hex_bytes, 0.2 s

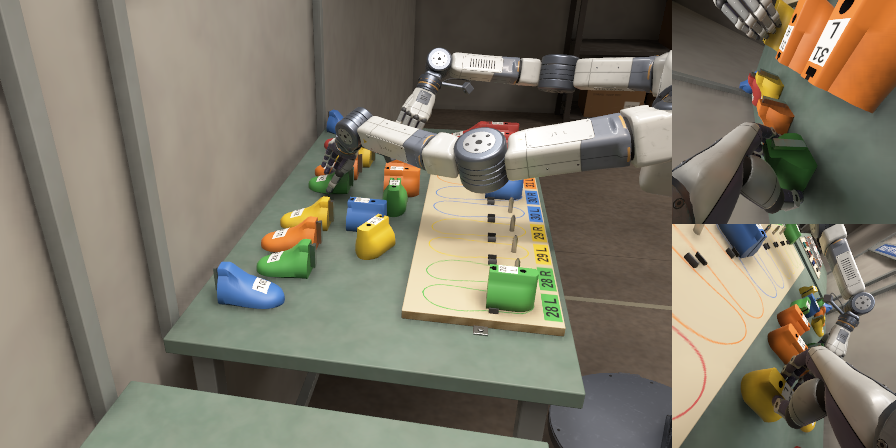R 198 536 1569, -32 94 11, -28 2 -96, 21, tips 16 33 122, 20 69 125, 4 69 125, -13 66 122, -28 68 110. L -19 580 1384, -46 88 9, -20 0 -98, 65, tips 15 -9 125, 21 -89 126, 4 -88 125, -13 -84 121, -28 -85 109. Base. Camera 585, -1 45 89, 100 2 0

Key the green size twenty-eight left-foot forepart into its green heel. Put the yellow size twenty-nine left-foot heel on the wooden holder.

7917FC6D3800800800F057FF8117FD7FE7E07FA7FF7DE7FF8067D07F38007E58007648066E17EF7F68097B48008008007FF8127F98048147FF80080F800800817801800800800
